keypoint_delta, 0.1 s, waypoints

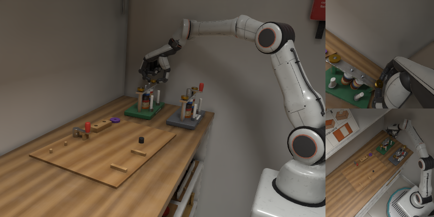R -17 301 1294, 0 100 0, -94 0 35, 14, tips 24 40 155, 25 88 157, 9 61 105, -14 57 94, -30 55 84. Base. Camera 1276, 3 31 95, 100 -9 0

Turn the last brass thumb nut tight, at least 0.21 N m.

R500500499487501503515501498t500506497i500495496m500500496r500500497l501500497 B500500500
